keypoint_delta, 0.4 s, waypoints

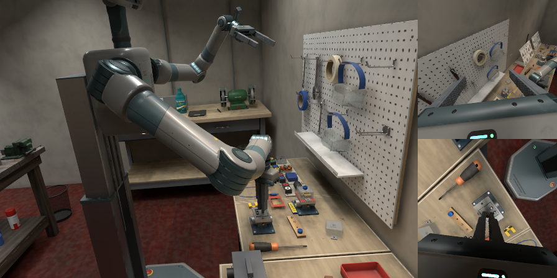R 159 609 938, 0 100 0, -71 0 71, 9. L 259 7 1355, 63 46 -63, -70 0 -71, 128. Base. Camera 700, -3 32 95, 100 9 0

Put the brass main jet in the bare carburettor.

R500502499488500503511500498 L500500500500500500500500500 B500500500
